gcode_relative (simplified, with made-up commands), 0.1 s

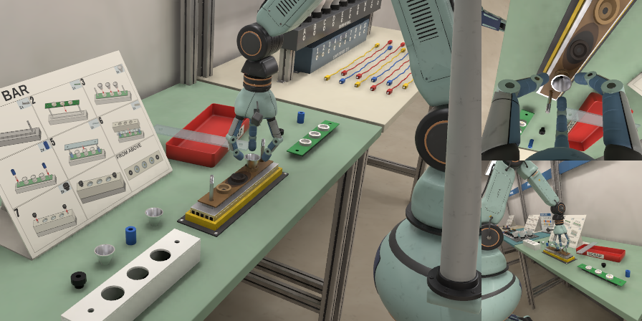R 380 -18 87, 0 0 -100, 100 -1 0, 47, tips 0 -32 146, 27 16 146, -27 16 146. Base. Camera -145 1024 647, 42 -79 -45, -87 -49 5

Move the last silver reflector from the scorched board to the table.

G91 G1 X0.3 Y0.3 Z-4.6 A0.0 B0.0 C0.0 S47.2
